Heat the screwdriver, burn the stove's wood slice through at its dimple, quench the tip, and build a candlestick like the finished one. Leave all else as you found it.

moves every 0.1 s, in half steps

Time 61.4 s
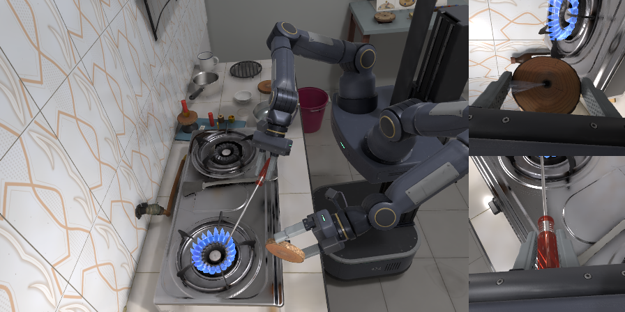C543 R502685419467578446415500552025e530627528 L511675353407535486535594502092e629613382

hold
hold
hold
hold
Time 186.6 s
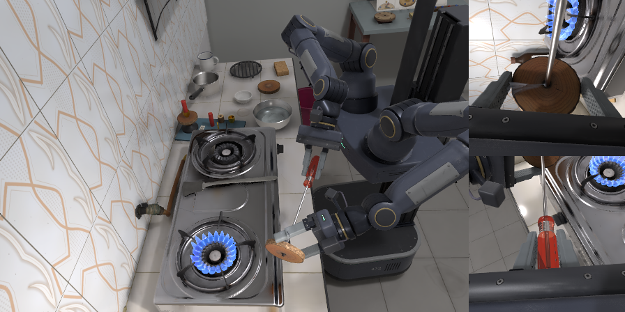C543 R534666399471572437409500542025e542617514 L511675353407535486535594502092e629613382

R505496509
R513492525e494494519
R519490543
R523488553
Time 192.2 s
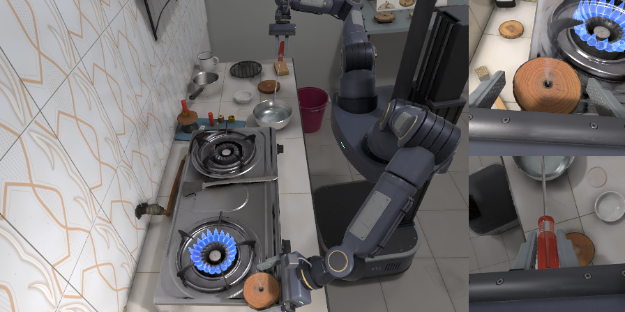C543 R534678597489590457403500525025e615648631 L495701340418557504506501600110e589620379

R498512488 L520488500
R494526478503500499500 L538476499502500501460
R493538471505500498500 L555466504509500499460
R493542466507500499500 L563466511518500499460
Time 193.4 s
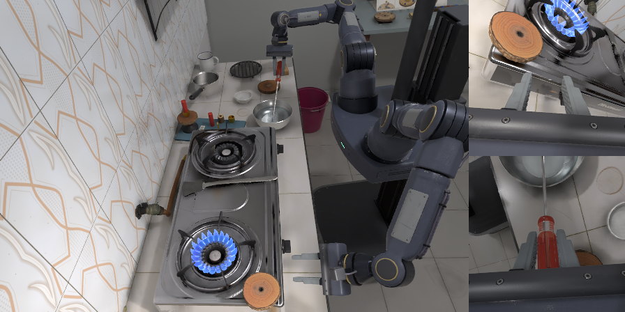C543 R530696583492593465403501525025e607651632 L518695351420550533504449586034e599615380

L520516526535500500500
L517518527536502498500
L514522528536502498500
L511524526535500500500
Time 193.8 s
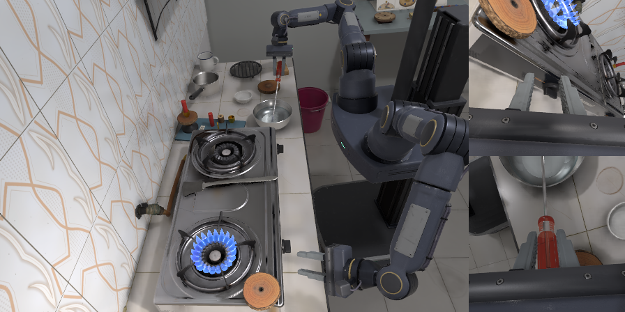C543 R530696583492593465403501525025e607651632 L522699357421540546504428569034e599621376

L511524526536500498500
L511524526536500498500
L509524525536500498500e505542478
L509526525536500498500
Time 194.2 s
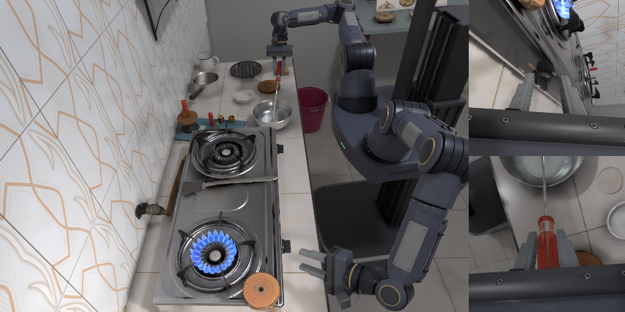C543 R530696583492593465403501525025e607651632 L524705362421527555502412547034e599630372

L511526526535500500500
L511524526535500500500
L509524525536500498500
L507524525534500497500
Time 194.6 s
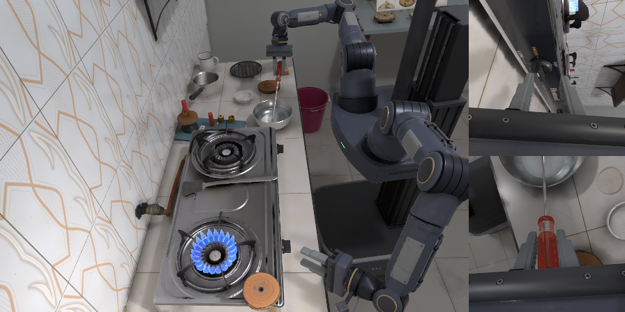C543 R530696583492593465403501525025e607651632 L526710368421512561501402522034e599639368

L500522530533500499500
L490518533529500499500
L481512533518500499500
L474504530509500499500
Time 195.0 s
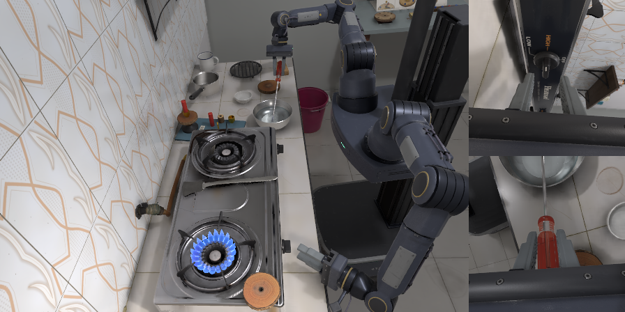C543 R530696583492593465403501525025e607651632 L523715374421501562500400501034e598647366

L471500527
L475500522
L488498512
L498498504
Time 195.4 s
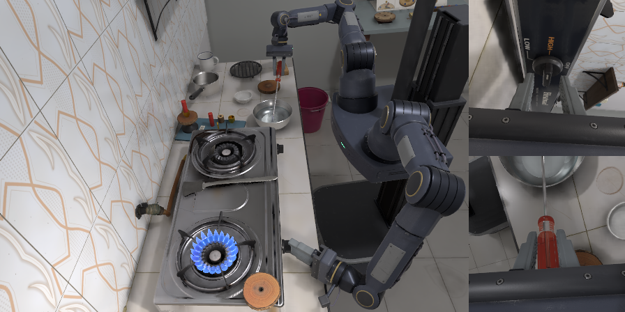C543 R530696583492593465403501525025e607651632 L518715379421500562500400499034e595647367

hold
L503500499500500500466
hold
L502498501
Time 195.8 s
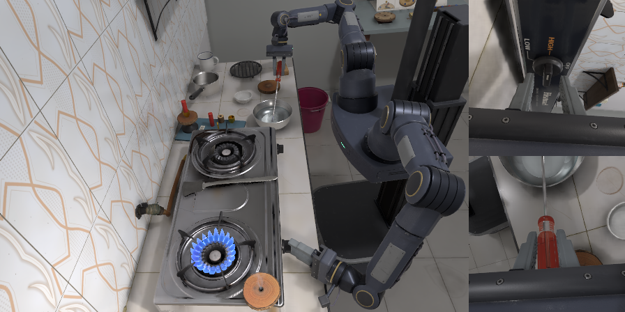C543 R530696583492593465403501525025e607651632 L518715379421500562500400499034e595648367

hold
hold
hold
hold
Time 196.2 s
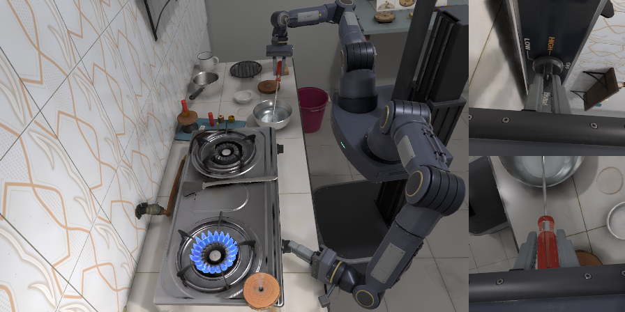C543 R530696583492593465403501525025e607651632 L518715379421500562500400499010e595647367

hold
L500498500488500502500
L500498500475500502500
L500500500467500501500
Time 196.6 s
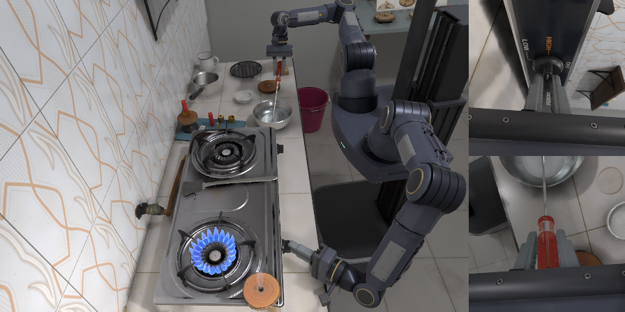C543 R530696583492593465403501525025e607651632 L518715379421505562500400508010e595645367

L500500500464500502500
L500500500462500501500
L500500500462500501500
L500500500462500501500
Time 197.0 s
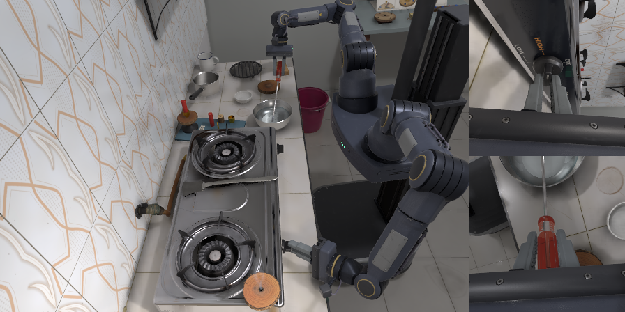C543 R530696583492593465403501525025e607651632 L518716379421520558502406534010e595637370

L501500498460500503500
L501500498462500501500
L501500498462500501500
L500498500462500501500
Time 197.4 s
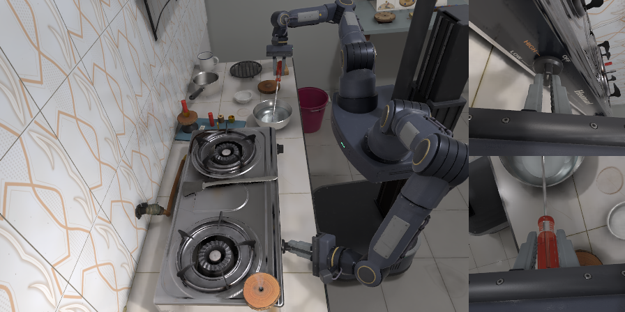C543 R530696583492593465403501525025e607651632 L518716379421534551503420559010e596628373

L501498498462500501500
L501498498464500502500
L501498498464500502500
L501498498462500501500
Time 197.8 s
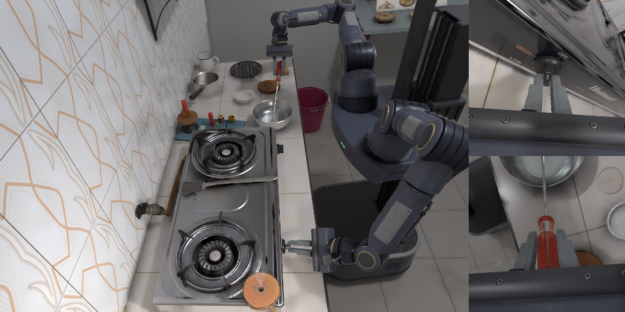C543 R530696583492593465403501525025e607651632 L518716378420545539504439579010e598622376

L501498498462500501500
L501498498462500501500
L501498498464500502500
L501498498464500502500e521486507
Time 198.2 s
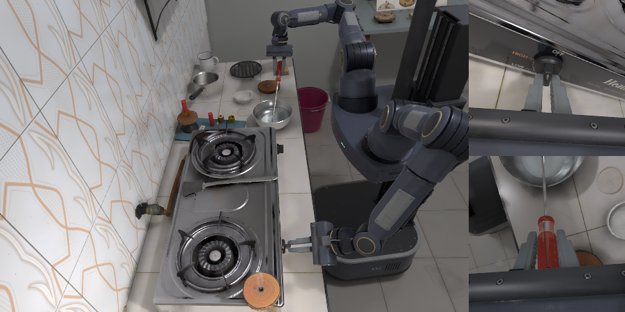C543 R530696583492593465403501525025e607651632 L518716378419553526505463593010e600617378

L501498498462500501500
L501498498462500501500
L501498498464500502500
L501498498467500501500
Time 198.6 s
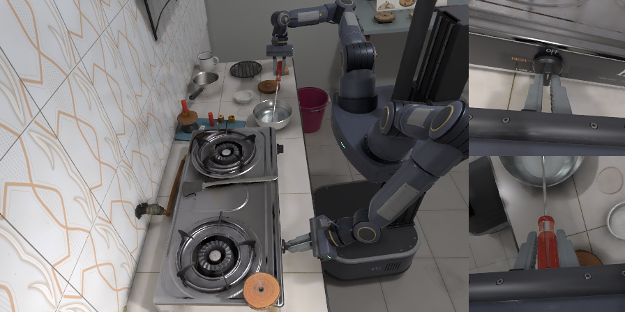C543 R530696583492593465403501525025e607651632 L518716378418557510505490599010e604615379

L501498498471500501500
L500498500484500502500
hold
hold
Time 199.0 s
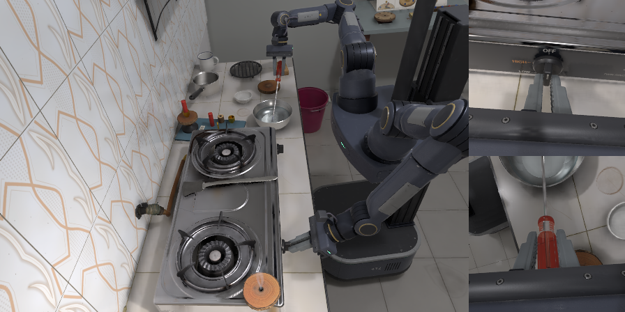C543 R530696583492593465403501525025e607651632 L518717378418557503505501600010e605615379

L500498500496502500500
hold
hold
R503484512497500501500 L500498500496502500530
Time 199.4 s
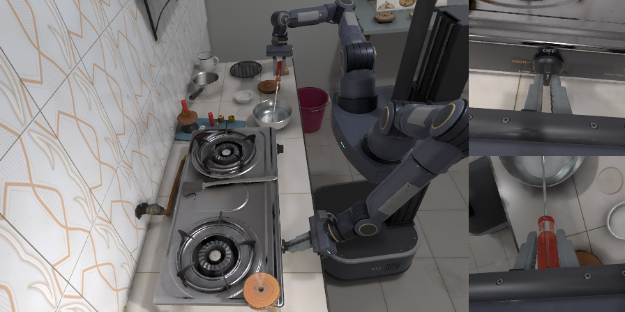C543 R530696583492593465403501525025e607651632 L518717378418557503505501600010e605615379

R507466525 L503496499
R512448538495502502500 L516486498
R514434545490500502500 L529472493496502500540
R515428541488500503500 L532454475496500500540
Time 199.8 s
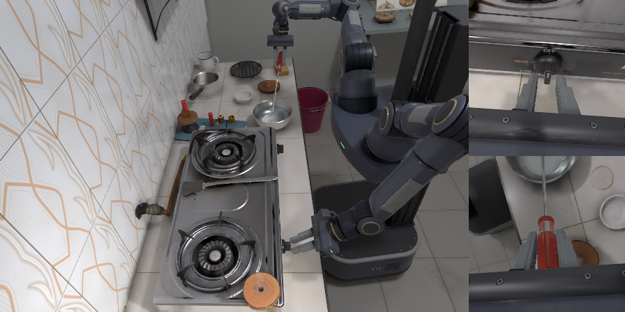C543 R532685591490591461403501525025e612648631 L521714377418557503506502600031e607612382

R510432522490502504500 L516448452498500499540
R501446477490502504500 L495444430502500501540
R491466433490504504500 L480442418503500499540
R485482407490504502500 L471442414503500499536
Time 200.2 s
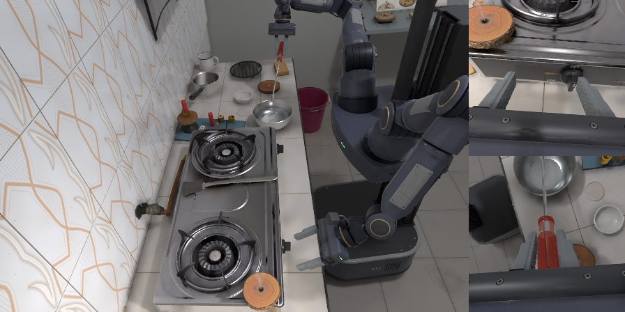C543 R532674587487588454404500527025e613646630 L521702364418557503506502600089e607605387

R483490397490504502500 L469440413
R484496395490504504500 L472444417502500501500
R484496393490504504500 L475446420502500501500
R485494392490504504500 L482456436
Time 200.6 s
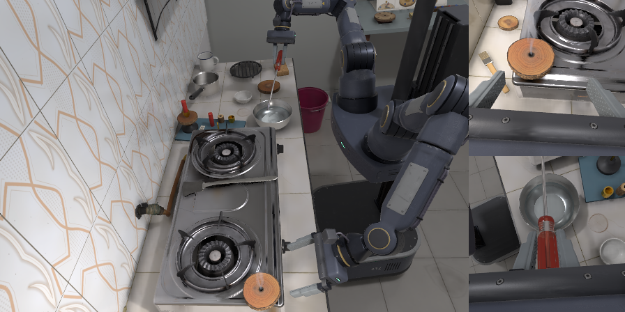C543 R528673564483584448405500530025e605643630 L514689345418557505506501600110e602606387

R482494393490504502500 L488470456502498501500
R482496395490504502500 L494484478
R484494395490504504500 L499494493500500500500
R484494393490506504500
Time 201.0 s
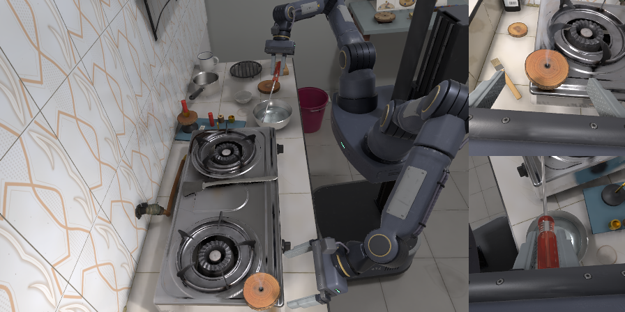C543 R524672541480580444406500533025e591637627 L512686339418558505506500600110e600607386

R484496395490506504500
R484498393491506505500
R485498396491506505500
R486500394491506505500
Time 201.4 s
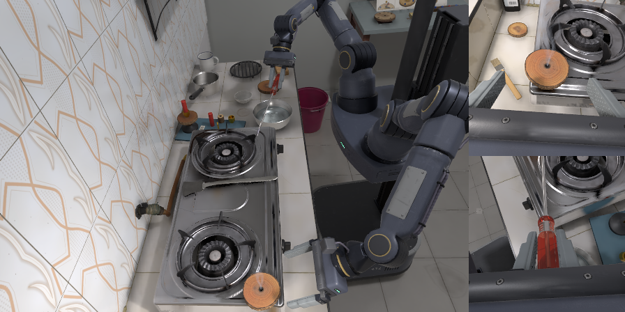C543 R520672517476576440407500537025e576626619 L512686339418558505506500600110e600607386

R485502396491506505500
R485504396491506505500
R487506397492506503500
R488506395492508503500
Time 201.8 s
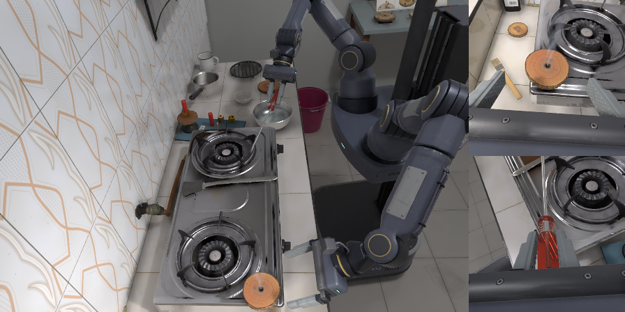C543 R517673494471572437409500541025e561615603 L512686339418558505506500600110e600607386

R487508397491508505500
R488510399493508506500e450462396
R489512398493510506500e448478393
R489514398493510506500
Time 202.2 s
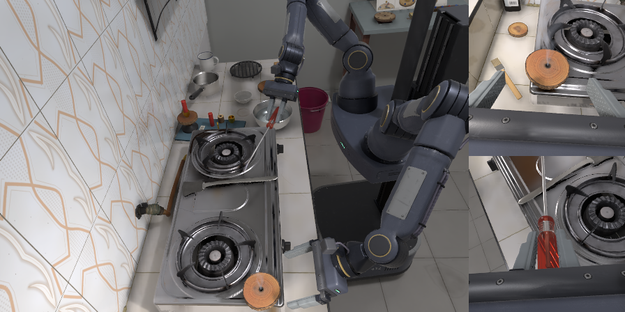C543 R514676472465568436412499548025e550606580 L512686339418558505506500600110e600607386

R492514397494508504500
R490514400494510504500
R489516398493510506500
R490518396493510506500e448548402
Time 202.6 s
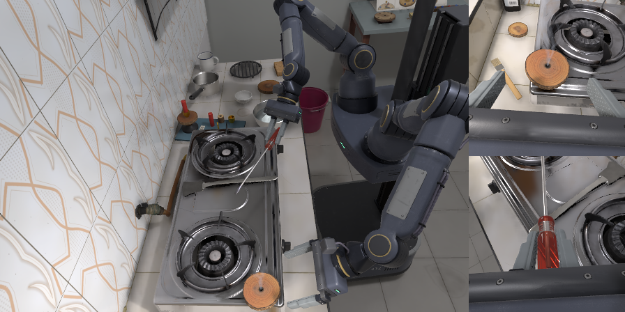C543 R512680449459564436416499554025e538611559 L512686339418558505506500600110e601607386

R491518398494510504500e457550401
R489516398492510503500
R490514400493510506500
R490516400493510506500
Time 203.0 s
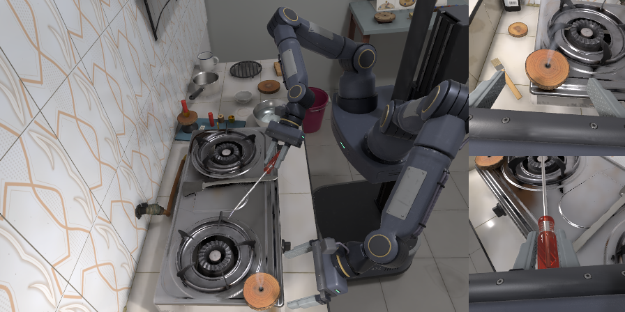C543 R510684426452561436420500560025e531621537 L512686339418558505506500600110e601607386

R492516405493510506500
R493512425
R496508453497504503500
R496502479
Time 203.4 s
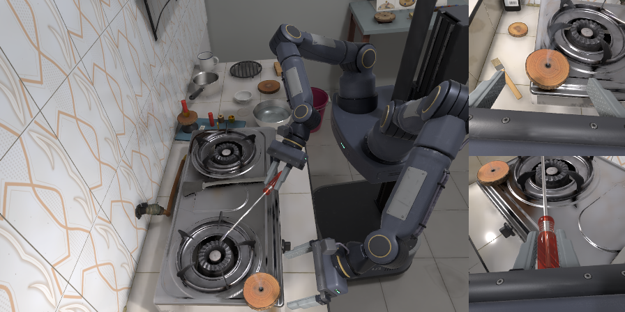C543 R508687410448558437423500564025e532627521 L512686339418558505506500600110e601607387

hold
hold
hold
hold
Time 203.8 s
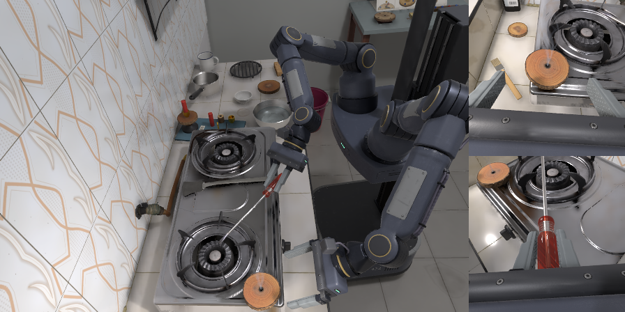C543 R508687409448557437423500564025e532628520 L512686339418558505506500600110e601607387

hold
L502496505
R501496503
hold
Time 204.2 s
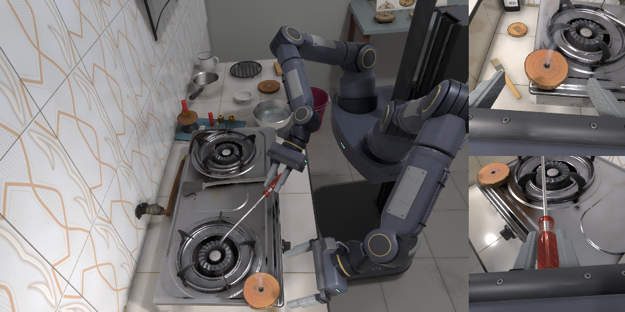C543 R508687409448557437423500564025e532628520 L512685339418558505506500600110e601606387

hold
hold
R503510503 L490510502
R507524503499500502500 L474522504
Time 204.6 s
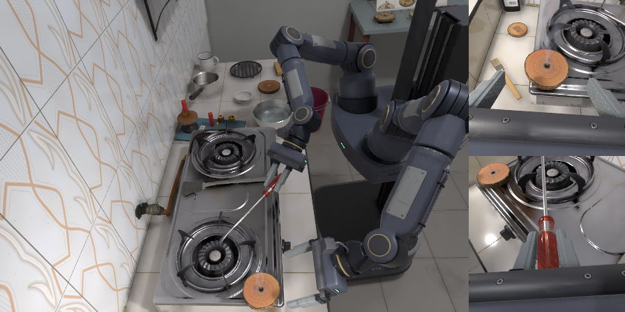C543 R508688409447557437423500564025e532628520 L512686339418558505506500600110e600607386

R506530502 L458538506
R506526502 L449546507
R504524502 L456540505
R504524502 L468528504
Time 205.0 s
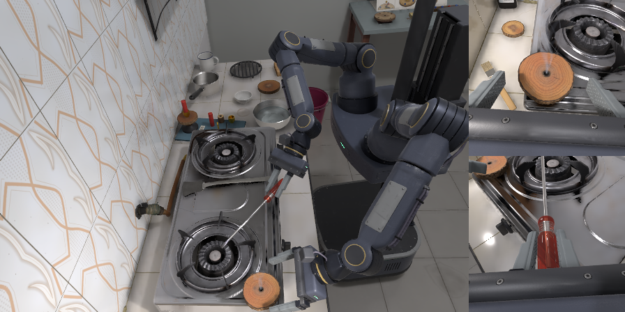C543 R509694409447557437423500564025e531632519 L502696340418558505506500600110e594614382

R501524503 L474522504
R501524503 L477518503
R501524503 L479516504
R504518502 L483512504
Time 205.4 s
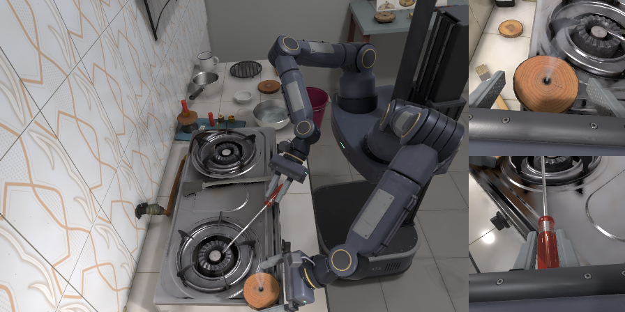C543 R508700409447557437423500564025e530635518 L496700340418558505506500600110e590619380

R502508501 L492504503
L499500502
R503498503
R503498503500500500525 L501498503500500500460
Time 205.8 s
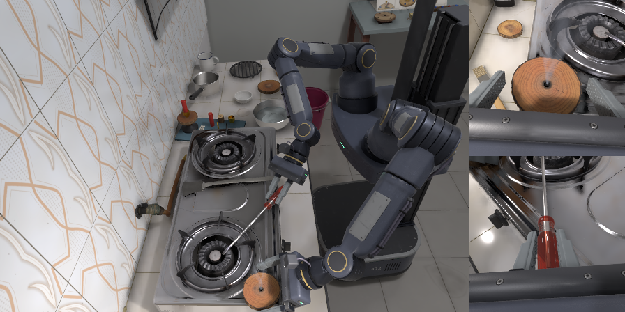C543 R509701409447557437423500564025e530636517 L495701340418558505506500600110e589620379

L501498503500500500460
L503498503499500502460
hold
L502496501
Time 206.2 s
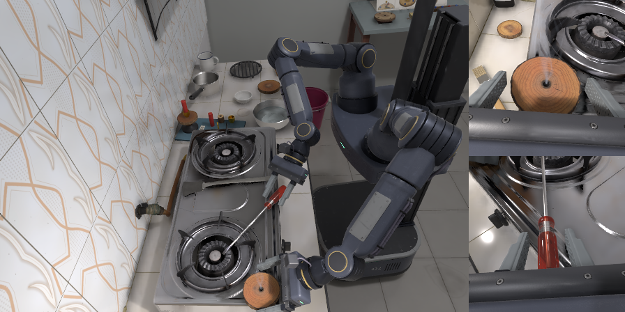C543 R509701409447557437423500564050e530636517 L495702341418557505506500600099e590620379

L502496501500500500460
L501498503500500500490
L501496503500500500490
L501496503500500500490
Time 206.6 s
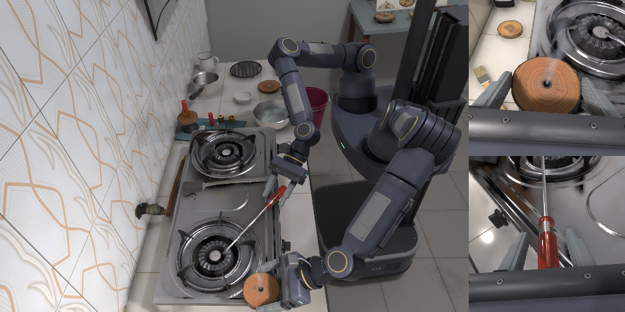C543 R509701409447557437423500564050e530636517 L495702341418557505506500600092e589620379

hold
hold
hold
hold
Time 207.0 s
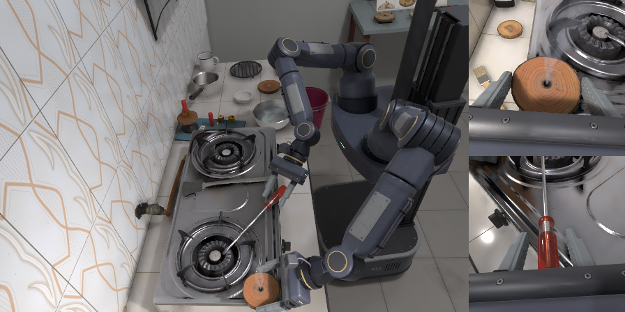C543 R509701409447557437423500564050e530636517 L494701341418557505506500600092e589620379

R506480507
R511458515
R512438533500504500500
R510432552500508500500e507450546 L504494502
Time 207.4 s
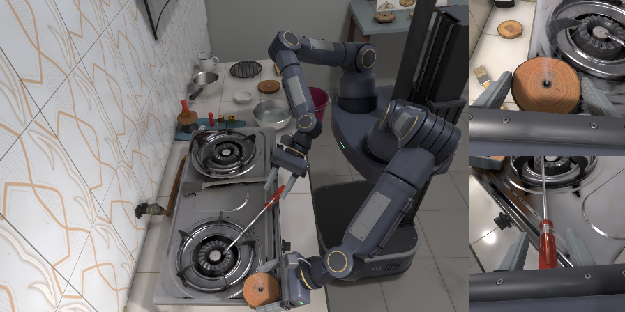C543 R510694413447557438424500565050e531630521 L494701340418557505506500600092e589620379

R500446578501512498500e503456560 L504478502
R488468599502518496500e501462570 L500456504
R483480608503520497500 L496432520
R483484606503520497500 L493422538500504500500
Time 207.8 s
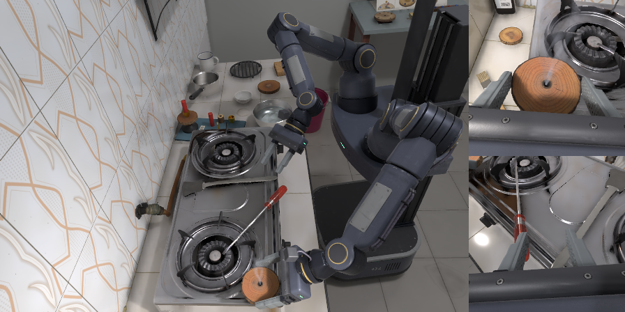C543 R508685432441559445432500573050e532621536 L494693342418557505506500600092e590614383

R482484610502522496500 L487436566500508500500
R483486608502522496500 L481462592500510500500
R480486609503522497500 L475474605500510500500
R480490609503522497500 L476478603500510500500
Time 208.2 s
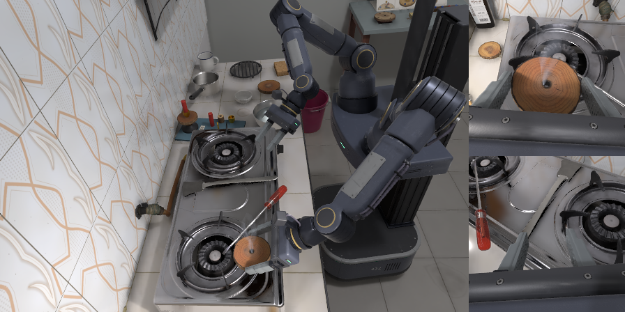C543 R504682455434561456445500583050e536613552 L490683360419557510512500599092e591605390

R478494608503522497500e525478569 L477480605500512500500
R477498605502522496500 L478482604500512500500
R476504607501522498500 L478484608502512501500
R474508606501520498500 L479486606502510501500e498488514
